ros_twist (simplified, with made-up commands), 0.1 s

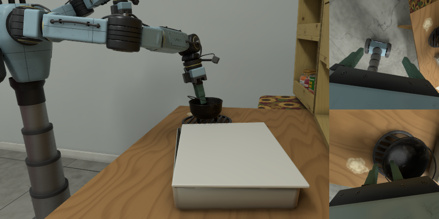R 533 -437 1001, 11 -18 -98, -38 -91 13, 34. L 420 -44 1269, 0 0 -100, 0 -100 0, 110. Camera -91 -1210 1248, 49 83 -27, 85 -53 -7

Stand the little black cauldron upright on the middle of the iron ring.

right_twist: {linear: {x: 0.002, y: 0.012, z: 0.103}, angular: {x: 0.00, y: 0.00, z: 0.00}}
right_gripper: {position: 0.034}
left_twist: {linear: {x: 0.000, y: 0.000, z: 0.000}, angular: {x: 0.00, y: 0.00, z: 0.00}}
left_gripper: {position: 0.110}
